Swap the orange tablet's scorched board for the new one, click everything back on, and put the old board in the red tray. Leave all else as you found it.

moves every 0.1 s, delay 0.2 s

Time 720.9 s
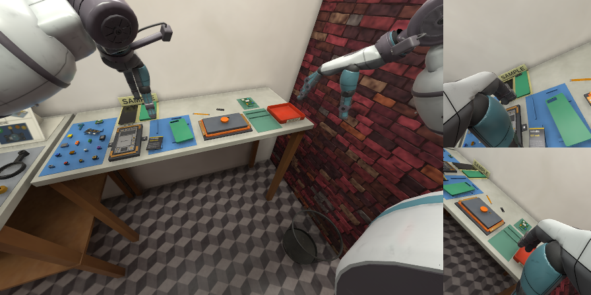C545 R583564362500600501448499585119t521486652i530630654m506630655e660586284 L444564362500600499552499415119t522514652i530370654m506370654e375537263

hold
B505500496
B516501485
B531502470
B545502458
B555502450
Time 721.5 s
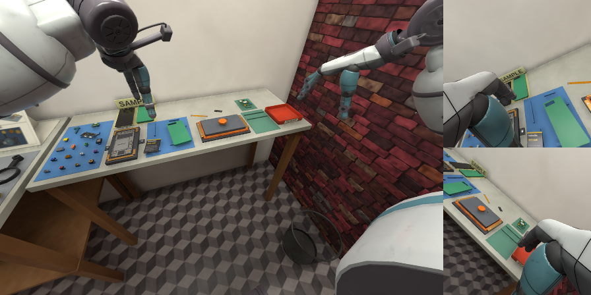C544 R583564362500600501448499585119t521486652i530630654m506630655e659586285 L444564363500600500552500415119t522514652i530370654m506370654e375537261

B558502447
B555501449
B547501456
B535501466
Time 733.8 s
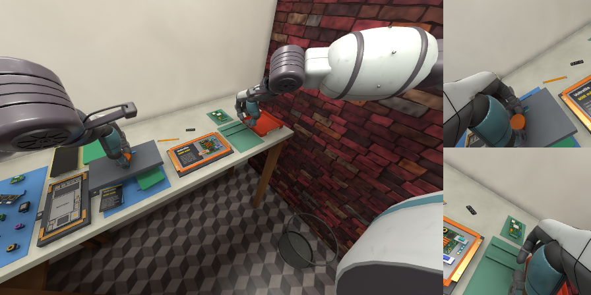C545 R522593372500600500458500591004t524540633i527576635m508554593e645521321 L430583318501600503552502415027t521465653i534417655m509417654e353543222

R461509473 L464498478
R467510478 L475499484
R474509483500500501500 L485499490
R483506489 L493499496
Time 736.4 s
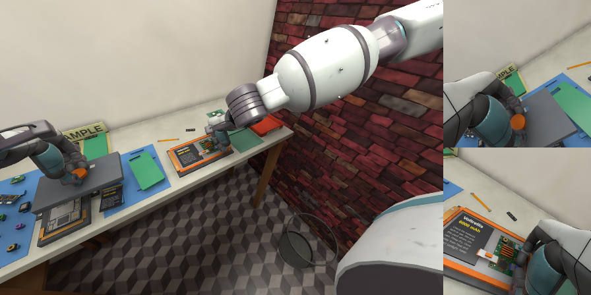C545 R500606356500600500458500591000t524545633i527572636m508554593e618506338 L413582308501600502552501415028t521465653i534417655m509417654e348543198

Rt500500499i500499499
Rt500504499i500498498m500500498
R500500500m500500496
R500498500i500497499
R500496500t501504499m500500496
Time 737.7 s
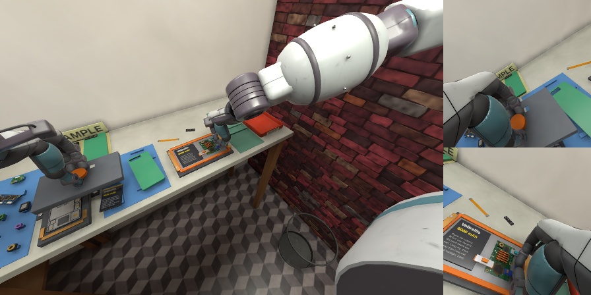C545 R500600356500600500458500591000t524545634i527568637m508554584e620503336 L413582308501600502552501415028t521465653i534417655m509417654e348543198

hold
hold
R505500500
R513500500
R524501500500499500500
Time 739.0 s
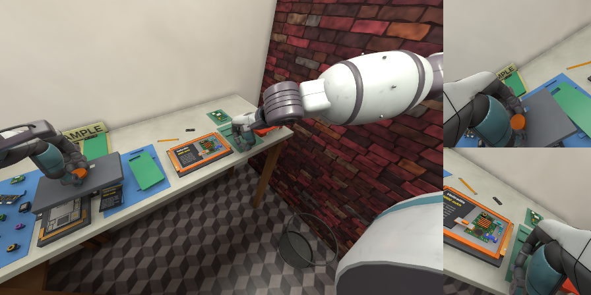C545 R522607356500600500457500590000t524545634i527568637m508554584e648529319 L413582308501600503552501415028t521465653i534417655m509417654e348543198

R500504500
hold
R500501500
hold
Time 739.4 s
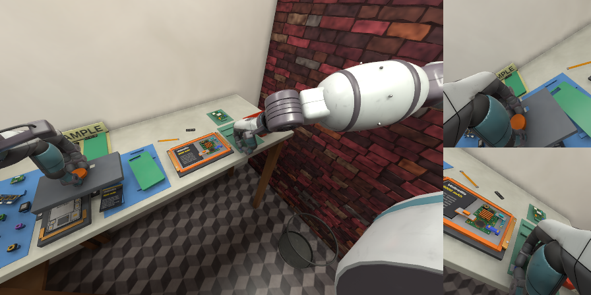C545 R523610356500600500456500590000t524545634i527568636m508554584e648529320 L413582308501600502552501415028t521465653i534417655m509417654e348543198

hold
Rt500502499i500498499
Rt500499500i500499500
Ri500501500
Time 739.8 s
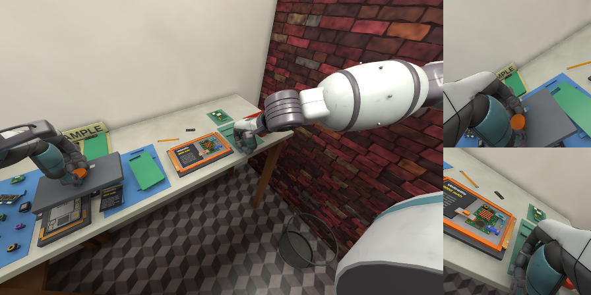C545 R523610356500600500456500590000t524545634i527568636m508554584e648529320 L413582308501600502552501415028t521465653i534417655m509417654e348543198

Rt500499500
Rt500499500i500502500
Rt501498500i500502500
Rt500494500i499507500
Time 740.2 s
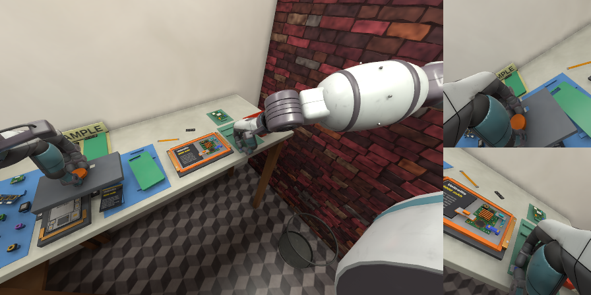C545 R523610356500600500456500590000t523544634i528568636m508554584e648529320 L413582308501600502552501415028t521465653i534417655m509417654e348543198

Rt500494500i498510500m500500504
Rt500497500i498510500m500500506
Rt501501500i499507500m500500507
Rm500500503
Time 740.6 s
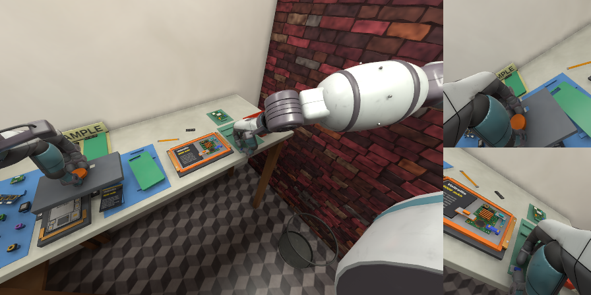C545 R523610356500600500456500590007t524538634i526578635m508554588e648529320 L413582308501600502552501415028t521465653i534417655m509417654e348543198

Ri500501500m500500503
R500497500i500499500
R499494501i500498500
R496489502i500497500
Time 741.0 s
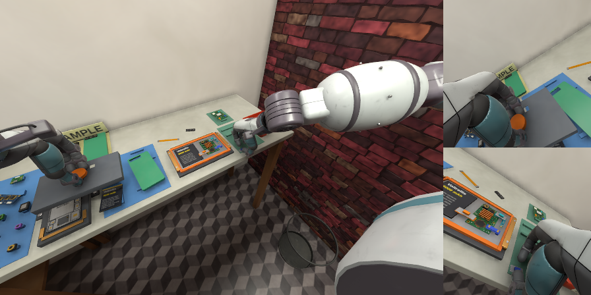C545 R523610356500600500456500590007t525540634i526580635m508554592e648529320 L413582308501600502552501415028t521465653i534417655m509417654e348543198

R493484502i500497500
R486482504e486480511
R478483508500501500500
R469488511i500499500
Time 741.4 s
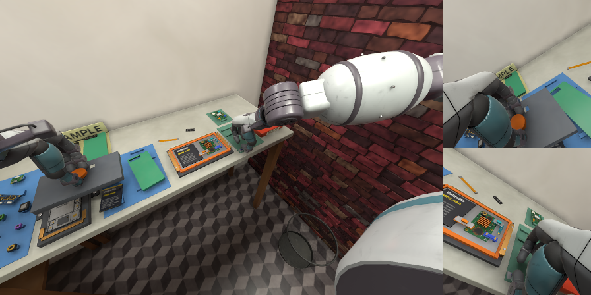C545 R520604358500600500456500590005t525540634i526577635m508554593e645524322 L413582308501600502552501415028t521465653i534417655m509417654e348543198

R461493514500501500500
R459499515500501500500
R461504513
R469507510
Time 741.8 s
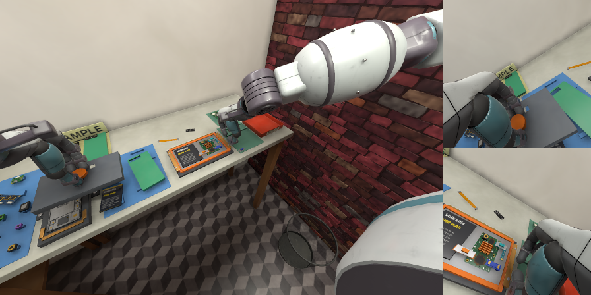C545 R505600363501600500458500591004t525540634i526577635m508554593e625506334 L413583308501600502552501415028t521465653i534417655m509417654e348543198

R479509508
R488510505
R495509502
R499506501
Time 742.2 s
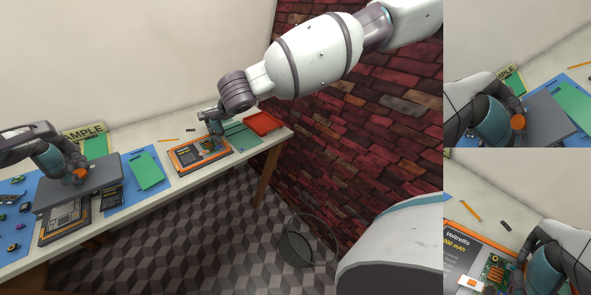C545 R494604366501600500458501591004t525540634i526577635m508554593e611501341 L413583308501600502552501415028t521465653i534417655m509417654e348543198

R501504500
hold
hold
hold
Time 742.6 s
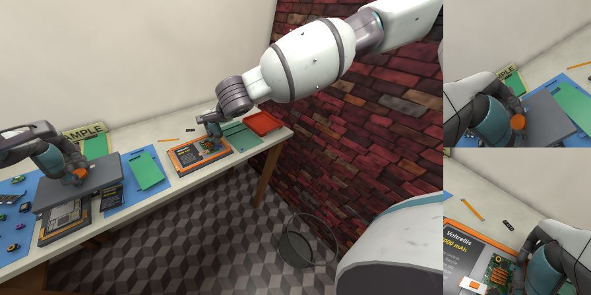C545 R494606367500600500458500591004t525540634i526577635m508554593e611502342 L413583308501600502552501415028t521465653i534417655m509417654e348543198

Rt499503499i500497500
Rt500505499i501495500
Rt500504500
Rt500503500i501495500
Rt500498500i500495500 Lt502490498m500504499
Rt500499499i500499499
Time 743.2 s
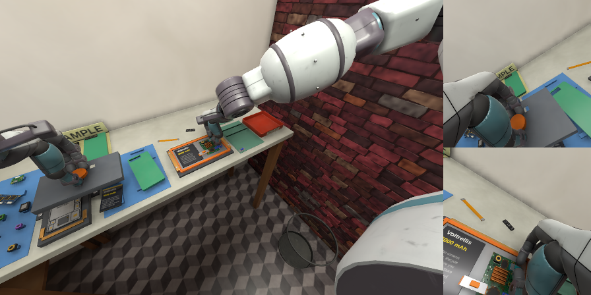C545 R494606367500600500458500591000t524544633i527572635m508554593e611502342 L413583308501600502552501415028t521465653i534417655m509417654e348543198

Rt500503499i500498499m500500499
Rt500505498i500498498m500500496
Ri500497499
R500498500t500503499m500500496
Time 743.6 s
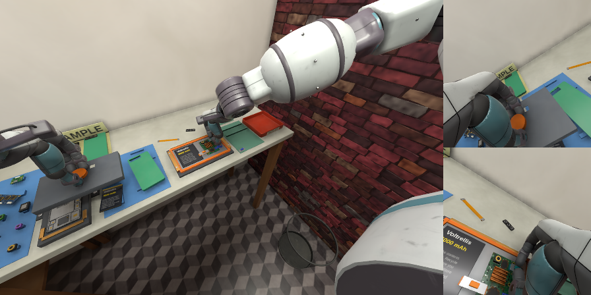C545 R494606367500600500458500591000t524544633i527569635m508554592e611502342 L413583308501600502552501415028t522465653i534417655m509417654e348543198

R500496500m500500496
R500493500m500500496
R500489500t501504498i501496498
R500484500
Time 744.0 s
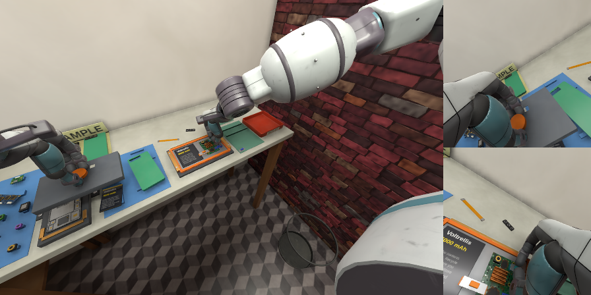C545 R494606366500600500458500591000t524545633i527569636m508554587e611502341 L413583308501600502552501415028t522465653i534417655m509417654e348543198

R500487499
R500492500
R500495501
hold
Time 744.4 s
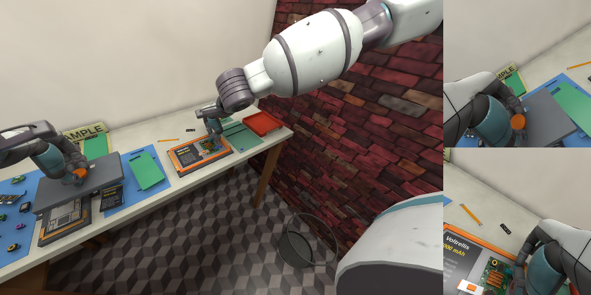C544 R494600367500600500458500591000t524545633i528569635m508554585e612500340 L413582308501600503552501415028t522465653i534417655m509417654e348543198

hold
hold
R506500499
R513501498
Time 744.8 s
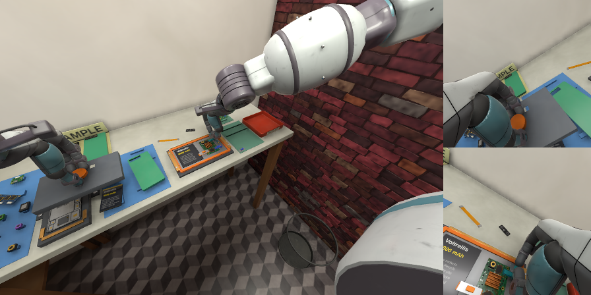C545 R494599367500600500458500591000t524545633i528569636m508554585e613500340 L413583308501600502552501415028t522465653i534417655m509417654e348543198

R525501496
R535500494
R544500493e553534473
R547501492e559546467
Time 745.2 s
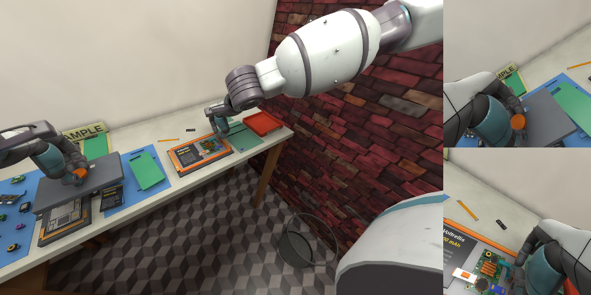C545 R504600365500600500458500591000t524545633i528569635m508554585e625505334 L413583308502600502552501415028t522465653i534417655m509417654e348543198

R545505493
R541510494
R533515494
R525518495
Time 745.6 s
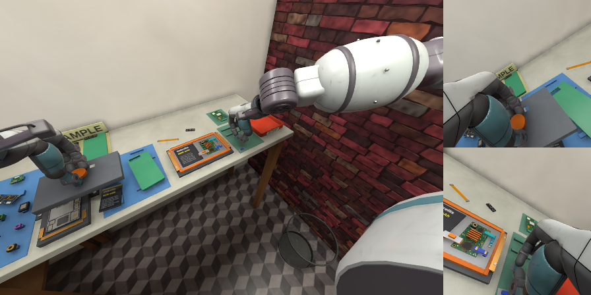C545 R523601362500600500458500591000t524545633i528569635m508554585e648527319 L413582308501600503552501415028t522465653i534417655m509417654e348543198

R516518497
R508515498
R503510500
R501506500 Lt500490498
